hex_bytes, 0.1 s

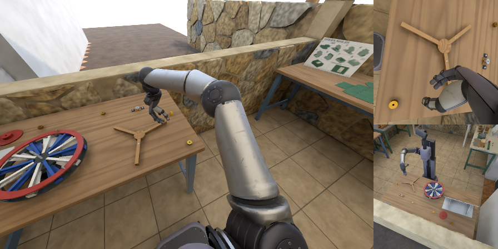R -105 403 423, 62 77 -18, -72 64 26, 28, tips 13 19 105, 20 60 106, 5 60 106, -9 33 55. Base. Head -26 46. Camera 539, 0 72 70, 100 0 0

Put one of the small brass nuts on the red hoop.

81C7CB82D7C47EA7DD9F68007D9800800827800800827800800800800800800800800800
